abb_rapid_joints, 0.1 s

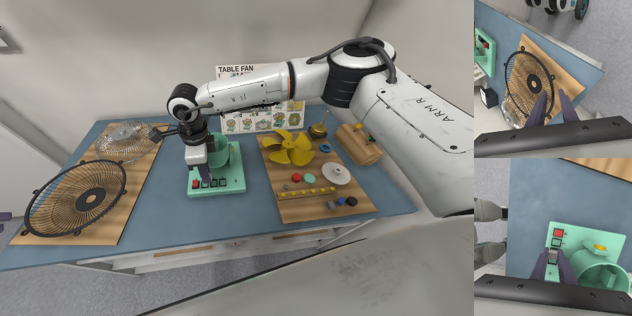R joints 96 10 -104 86 -82 78 -8, 450 -1 97, -1 -1 -100, 99 -13 -1, 23. L joints 104 81 -123 62 135 -72 -2, 446 550 98, 27 -47 -84, -41 73 -54, 29. Torso joints 384. Base. Head -15 50. Camera 145 -20 529, 62 -17 -76, -27 -96 0
T_ROB_R: MoveAbsJ [96.5,10.0,-104.3,86.3,-82.0,78.2,-8.2], vmax, fine, tool0;
T_ROB_R: g_MoveTo 22.7;
T_ROB_L: MoveAbsJ [103.8,81.3,-122.8,61.7,135.5,-72.4,-2.3], vmax, fine, tool0;
T_ROB_L: g_MoveTo 29.5;
Set_torso [384.5];
Set_base [0.0,0.0,0.0];
Set_head [-15.5,49.8];

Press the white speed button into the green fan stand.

T_ROB_R: MoveAbsJ [95.7,8.1,-104.4,83.6,-82.7,77.5,-7.3], vmax, fine, tool0;
T_ROB_R: g_MoveTo 10.7;
T_ROB_L: MoveAbsJ [103.7,81.2,-122.8,61.6,135.7,-72.5,-2.4], vmax, fine, tool0;
Set_base [0.1,0.0,0.0];
Set_head [-15.4,49.7];
